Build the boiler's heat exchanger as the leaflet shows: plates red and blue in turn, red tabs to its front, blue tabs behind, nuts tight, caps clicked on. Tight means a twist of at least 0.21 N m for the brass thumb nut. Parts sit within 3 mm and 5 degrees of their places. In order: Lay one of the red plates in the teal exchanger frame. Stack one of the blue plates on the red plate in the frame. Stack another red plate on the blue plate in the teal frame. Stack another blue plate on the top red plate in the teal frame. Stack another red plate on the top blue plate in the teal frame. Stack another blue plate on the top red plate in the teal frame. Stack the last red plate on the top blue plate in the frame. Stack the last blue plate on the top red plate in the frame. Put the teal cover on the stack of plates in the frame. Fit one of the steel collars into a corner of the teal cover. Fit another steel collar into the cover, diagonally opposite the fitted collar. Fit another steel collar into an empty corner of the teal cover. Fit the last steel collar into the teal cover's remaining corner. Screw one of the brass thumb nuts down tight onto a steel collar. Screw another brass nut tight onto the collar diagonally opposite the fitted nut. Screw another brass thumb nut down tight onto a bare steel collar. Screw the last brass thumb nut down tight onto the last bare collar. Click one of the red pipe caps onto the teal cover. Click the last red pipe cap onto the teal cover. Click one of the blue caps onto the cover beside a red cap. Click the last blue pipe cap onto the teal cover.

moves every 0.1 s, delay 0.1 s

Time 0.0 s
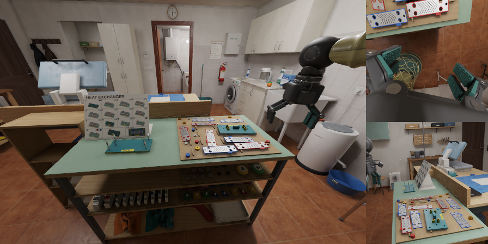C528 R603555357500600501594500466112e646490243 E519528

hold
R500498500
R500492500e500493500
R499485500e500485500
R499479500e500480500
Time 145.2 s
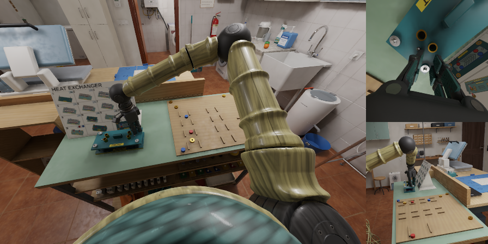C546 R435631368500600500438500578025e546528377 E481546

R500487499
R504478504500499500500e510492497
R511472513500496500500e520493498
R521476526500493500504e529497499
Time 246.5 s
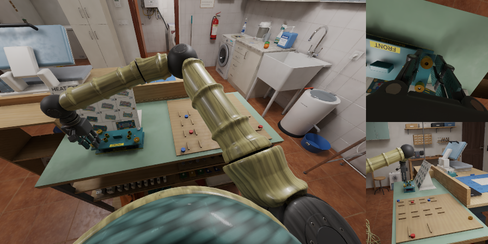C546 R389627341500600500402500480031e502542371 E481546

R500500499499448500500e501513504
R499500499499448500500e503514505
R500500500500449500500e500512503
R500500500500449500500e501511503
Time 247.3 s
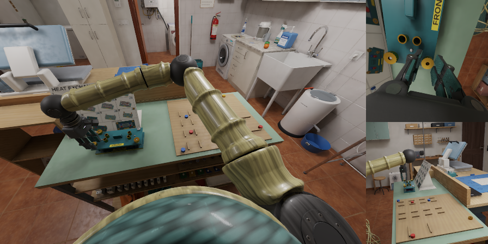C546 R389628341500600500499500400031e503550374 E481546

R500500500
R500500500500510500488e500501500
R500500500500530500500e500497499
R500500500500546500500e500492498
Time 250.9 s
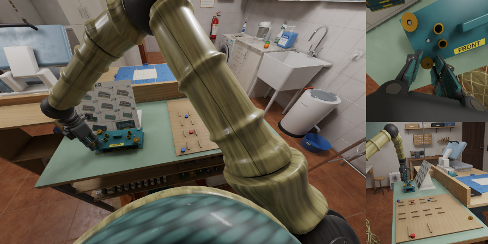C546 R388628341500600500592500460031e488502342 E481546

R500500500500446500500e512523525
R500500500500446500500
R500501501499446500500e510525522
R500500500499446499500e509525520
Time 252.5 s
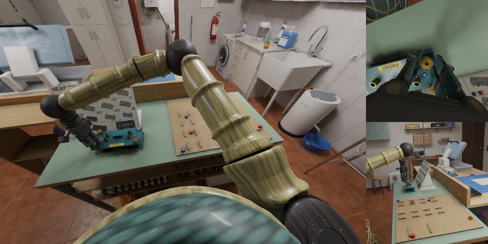C546 R389627341500600500405500530031e501538369 E481546

R500501501500448499500e502515505
R500500500499448500500
R500499499499449500500e502512504
R500500499500449500500e501514504
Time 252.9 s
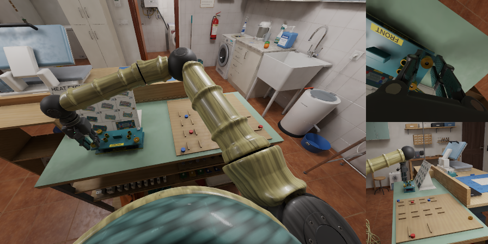C546 R389628341500600500412500453030e503544372 E481546

R500500500500449500500e500512503
R500500500500448499500e501511503
R500500500500450500500
R500500500500466500500e502506502
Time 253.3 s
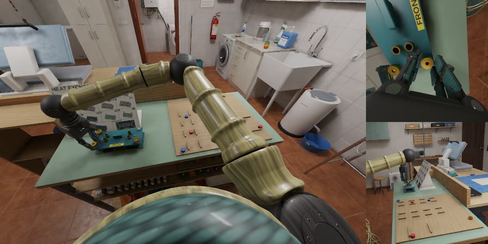C546 R388628341500600500471500404031e503550373 E481546

hold
R500500500500498500500
R500500500
R500500499500502500488
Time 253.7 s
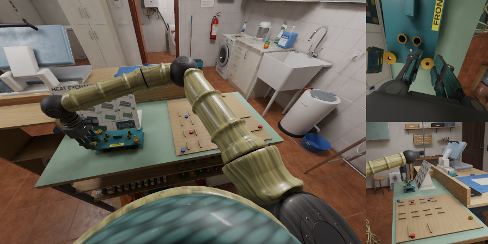C546 R389628341500600500501500400031e503552374 E481546

R500500500500518500500
R500500500500538500500e499493498
R500500500500549500500e499493498
R500500500501552500500e498490497
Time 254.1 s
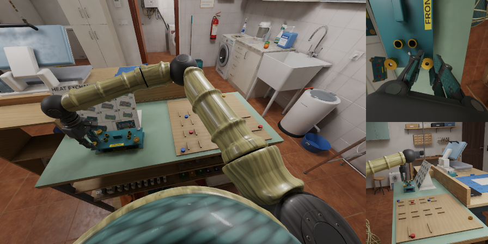C545 R389628341500600500473500404023e503550374 E481546

R500500500501552500500
R499500500501552500500e498488496
R499500500501552500500
R499500500501551500500e497487495
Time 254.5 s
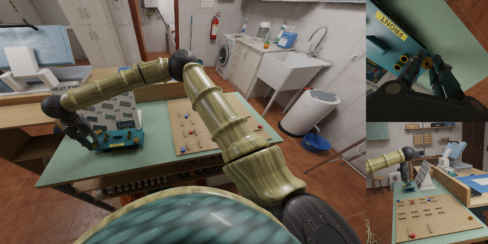C545 R389628341500600500412500452023e502545372 E481546

R499500500501551500500
R499500500501552500500e498486495
R499500500501552500500
R499500500501552500500e498485494
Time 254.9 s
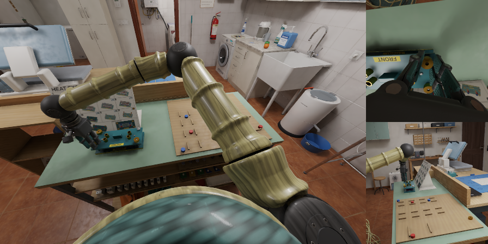C545 R389628341500600500404500529023e501539370 E481546

R499500500501552500500
R499500499501552500500e496483492
R499500499501551500500
R499500499501551501500e496481490
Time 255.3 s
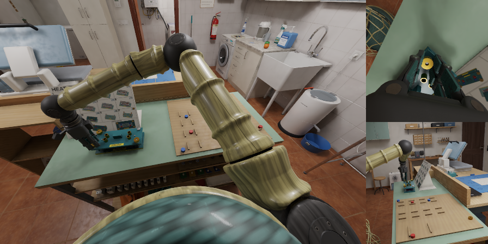C546 R389628341500600500453500588023e500532367 E481546

R499500499501552501500e496482490
R499500499501553500500
R499500499501554500500e492478485
R499500499501554500500
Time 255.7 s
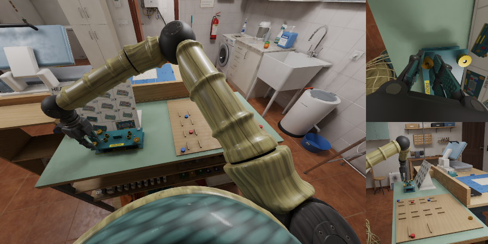C546 R388628341500600500530500595023e498523362 E481546

R499500499501554500500e491478483
R499501499501554500500
R499501499501554500500e489477479
R499501499501554500500
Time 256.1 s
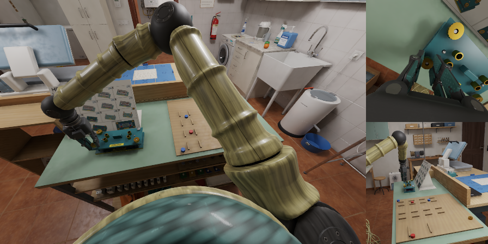C546 R388628341500600500591500542023e494514355 E481546

R499501498501554500500e488477476
R499501498501554500500
R499501498500554500500e485478472
R499501498500554500500e485480471
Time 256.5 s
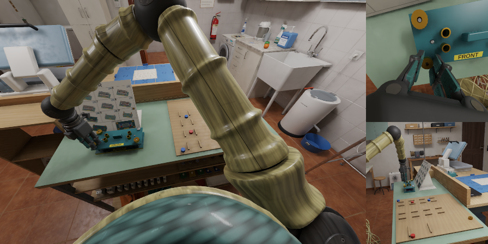C546 R388628341500600500592500461023e489504344 E481546

R499501498501546499510
R499501498501508499508e496498495
R500500499500467500500
R502500502499448500500e516519529
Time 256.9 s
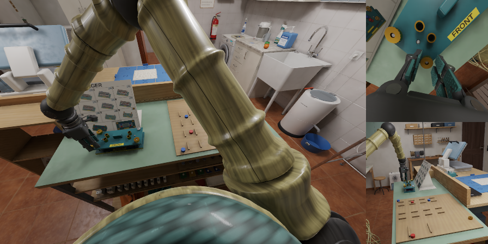C545 R389628341501600501560500420032e486498337 E481546

R501500502499445500500e515523530
R499499500500446500500e514524528
R499500499500446500500
R500500500499446500500e511524523
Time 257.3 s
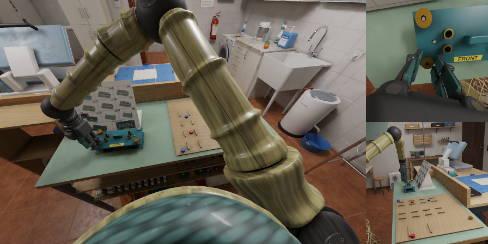C545 R389628341500600501599500488031e492507349 E481546

R500500501499446500500e511524522
R500500500500446500500e509524519
R500500500500446500500
R500500500500446500500e507522516
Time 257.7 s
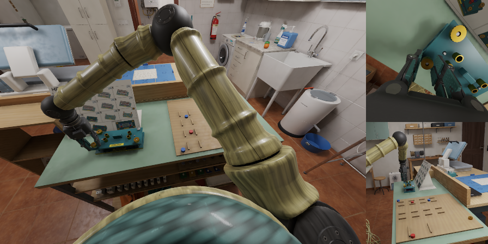C546 R388628341500600500576500565031e496518358 E481546

R500500500500446500500e506523515
R500501500500447499500
R500500499500448499500e504521511
R500499499499449500500
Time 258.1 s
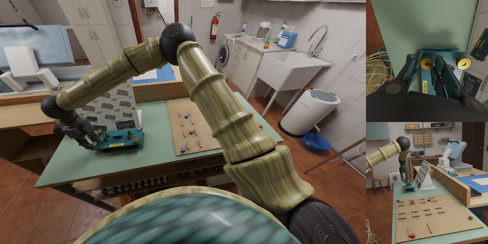C546 R388628341500600501503499600031e499527364 E481546

R500500501499449500500e504518509
R500500500500449500500e503517508
R500501499500449500500
R500500500500448500500e503515506
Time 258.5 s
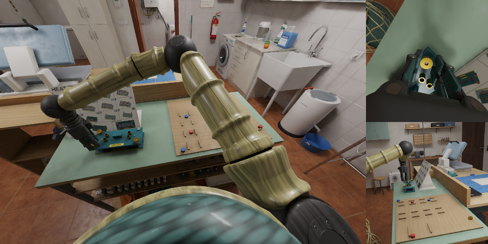C546 R389628341500600500432500573031e501535368 E481546

R500500500500448500500e502517506
R500500500500449500500e502516506
R500500500500449499500
R500500500500448499500e501513504
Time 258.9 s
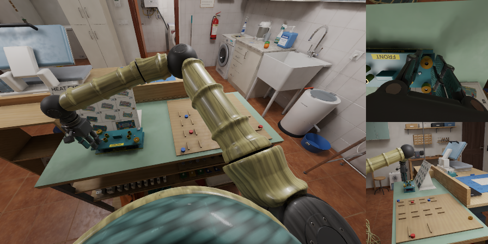C546 R389628341500600500400500503031e502542371 E481546

R500500499499448500500
R500501500499449500500e502514504
R500499500500449500500e500513503
R500500499500449500500e501512503
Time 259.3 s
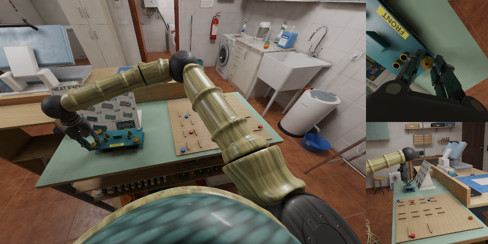C546 R388628341500600500427500431031e503547373 E481546

R500500500500448500500e502510503
R500500500500455499500
R500500500500475499500
R500500500500492500500
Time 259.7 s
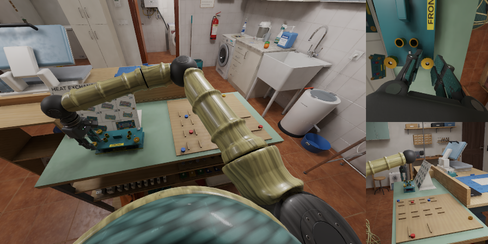C546 R389628341500600501494501400031e503551374 E481546

R500500500
hold
R500500499500507500488e501503501
R500500499500527500500
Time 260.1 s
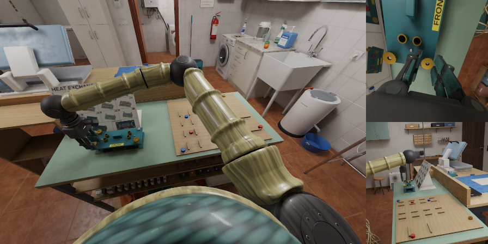C546 R388628341500600501501501400031e503551374 E481546

R500500500500544500500e499493498
R500500500500551500500e499492498
R500500500501552500500e498490497
R500500500501552500500
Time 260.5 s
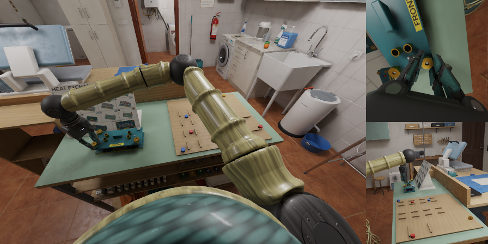C546 R389628341500600500447500415023e503549373 E481546

R499500500501551500500e498488496
R499500500501552500500
R499500500501552500500e499487496
R499500500501552500500
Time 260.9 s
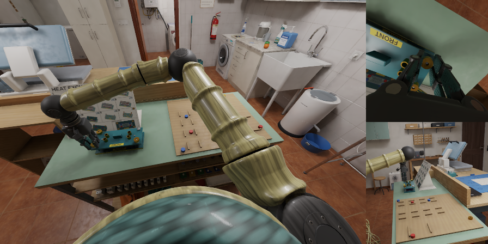C546 R389628341500600500402500478023e502543371 E481546

R499500500501551500500e498487495
R499500500501551500500
R499500500501552501500e498485494
R499500500501552501500
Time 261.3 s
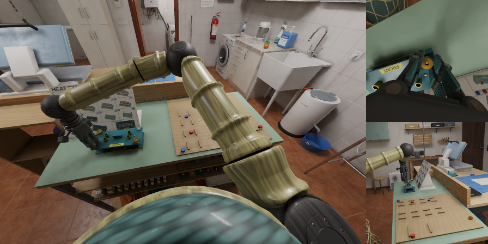C546 R389628341500600500416500554023e501537369 E481546

R499500500501552500500e496484492
R499500499501552500500
R499500499501551500500e495483491
R499500499501551500500
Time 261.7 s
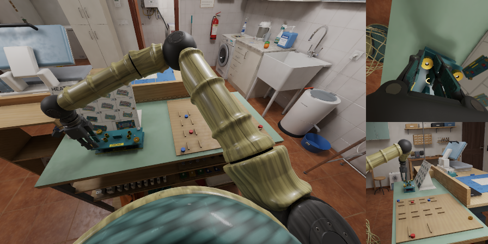C546 R389628341500600500479500598023e500530366 E481546

R499500499501552500500e495481489
R499501499501552500500
R499501499501553500500e493478485
R499501499501554500500
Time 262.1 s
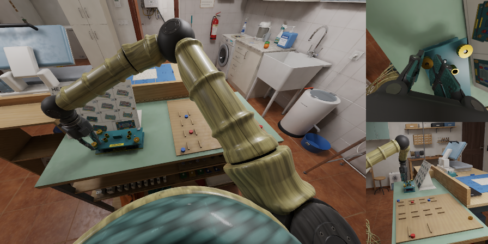C546 R388628341500600500555500584023e497522361 E481546

R499501499501554500500e491477482
R499501499501554500500
R499501499501554500500e489477478
R499501498501554500500
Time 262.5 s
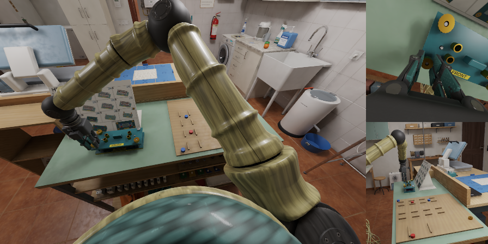C546 R388628341500600500599500516023e493512353 E481546

R499501498501554500500e487478474
R499501498501554500500
R499501498500554500500e485479471
R499501498500536500510
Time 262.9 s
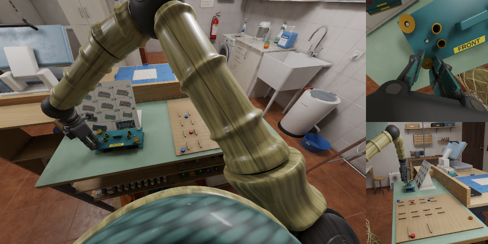C546 R388628341500600500579500438023e488502342 E481546

R499501498500494500508e501503504
R500501499500459500500e510517523
R501500502500447500500e514522528
R501499501500446500500e513523527
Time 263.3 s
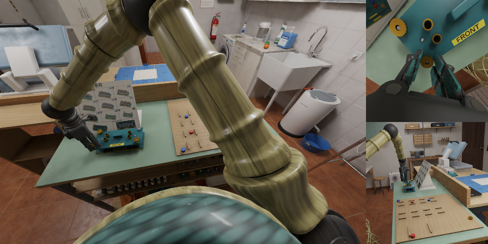C545 R389628341500600500578500437031e488502342 E481546

R500499499500446500500
R499500500500446500500e511524524
R500501500500446500500
R500501501500446500500e509525520
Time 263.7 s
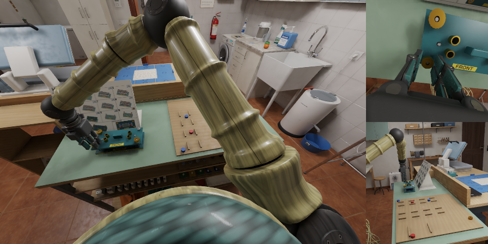C545 R389628341500600500599500515031e494512353 E481546

R500499500500446499500
R500500500499446499500e507523516
R500500500499445500500e507524516
R500501500500446500500e507522514
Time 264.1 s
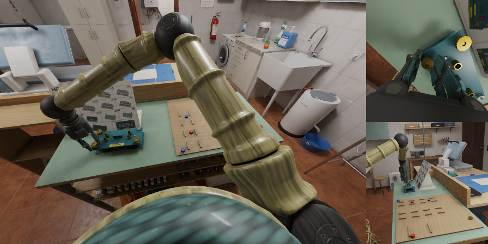C545 R389628341500600500556500583031e497522361 E481546

R500500500500448500500
R500500499500448500500e504519510
R500500500500448500500
R501501501500449499500e503518508
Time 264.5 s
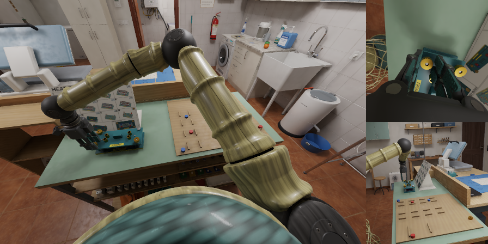C545 R388628341500600500478499598031e500531367 E481546

R500499500500449499500
R499500499499448500500e503517507
R499500499499448500500e503518507
R501501500500449500500e503516506
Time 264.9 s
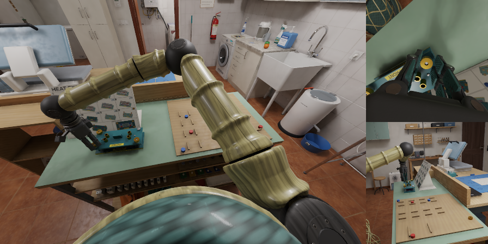C545 R388628341500600500415500553031e501538370 E481546

R501500501500449500500e502513505
R500500500500448500500e501512504
R499500499500448500500e501513504
R500501499500449499500e502514504
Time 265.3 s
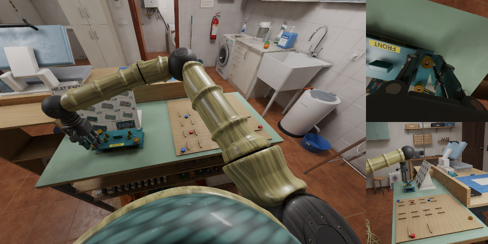C545 R389628341500600500403500478031e502545372 E481546

R500499500500449499500
R500500500499448500500e501511503
R500500500499448500500e503513504
R500500500500449500500e502511503
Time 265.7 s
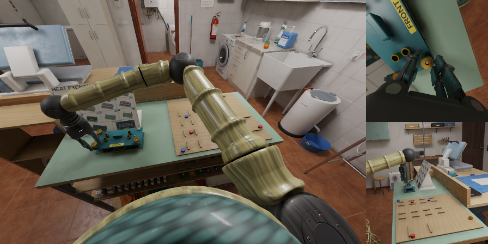C545 R389628341500600500447500415031e503550374 E481546

R500500500500461500500
R500500499500481500500
R500500500
hold
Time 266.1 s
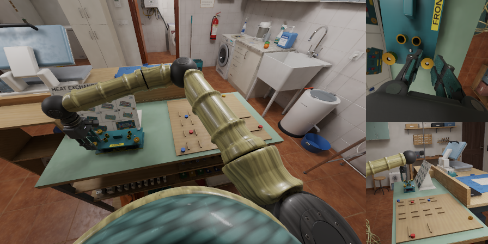C545 R389628341500600500500500400031e503553374 E481546

hold
R500500500500522500488e499498499
R500500500500544500500e498494498
R500500499500552500500e499492498
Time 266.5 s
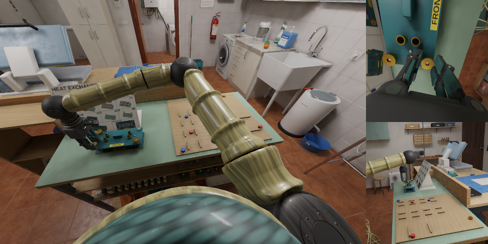C546 R389628341500600500487500401030e503552374 E481546

R500499500501552500500e498489497
R500499500501551500500e499488497
R500499500501552500500e497488496
R500499500501552500500
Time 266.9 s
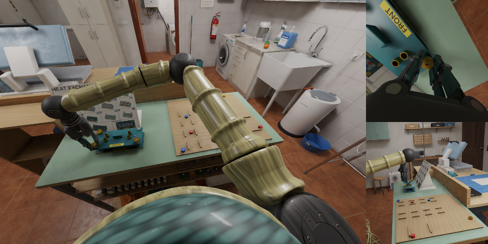C546 R389629341500600500421500439023e503548373 E481546

R500499500501552500500e498488496
R499500500501552500500
R499500500500551500500e497487495
R499500500501551500500e498486495
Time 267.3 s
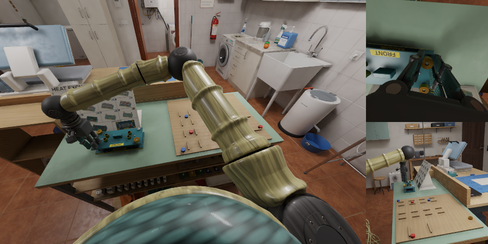C546 R389628341500600500401500514023e502542371 E481546

R499500500501552500500
R499500500501552501500e497484493
R499500499501552501500
R499500500501552500500e496483492
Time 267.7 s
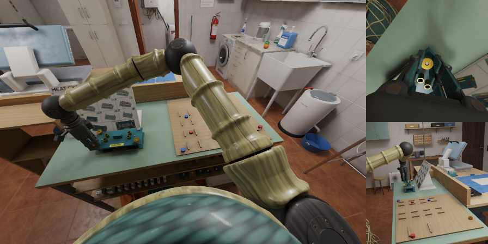C545 R389628341500600500440500580023e501536369 E481546

R499500499501551500500
R499500499501551500500e496483491
R499500499501552500500
R499500499501552500500e495480488
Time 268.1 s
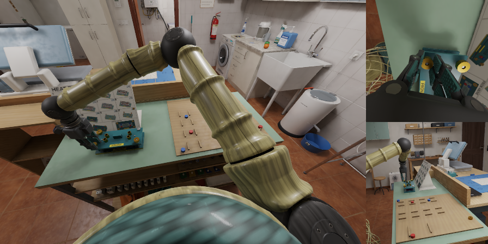C545 R389629341500600500514500599023e499528365 E481546

R499500499501553500500
R499500499501554500500e493478485
R499500499501555500500
R499500499501554500500e491478482
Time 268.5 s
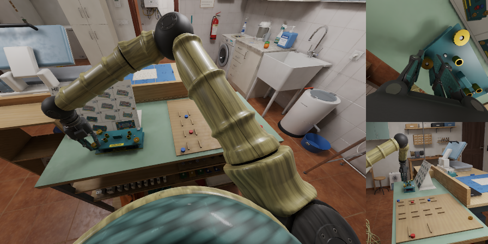C546 R388629341500600500581500558023e496519359 E481546

R499500499501554500500
R499500499501555500500e489476477
R499500498501554500500
R499500498501550500500e489479477
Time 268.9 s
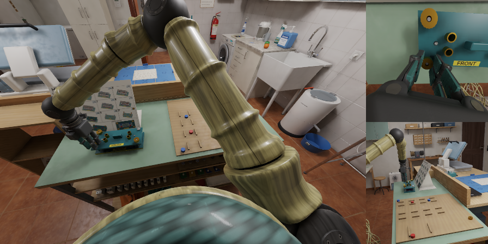C546 R388629341500600500598500479023e492509350 E481546

R499500498500538500500
R500500499500526500500
R500500499500518500500
R499500498500514500500
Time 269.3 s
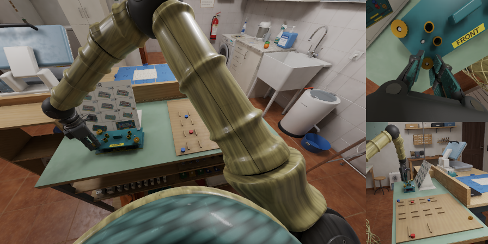C546 R389629341500600500570500429023e488502342 E481546

R499500498500510500500
R500500498500506500500
R500500498500504500500
R500500498500504500500e500500500
